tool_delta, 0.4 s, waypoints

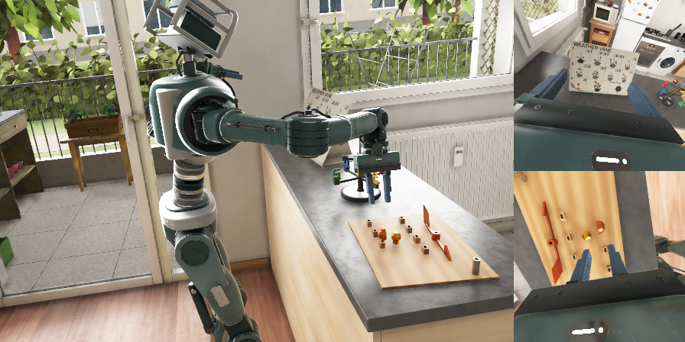R 284 487 1074, 2 96 -27, -100 1 -5, 31. L -103 241 1930, 94 29 16, 16 1 -99, 110. Base. Camera 612, -3 33 94, 100 9 0

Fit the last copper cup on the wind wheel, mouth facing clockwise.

R535509542498505504500 L500500500
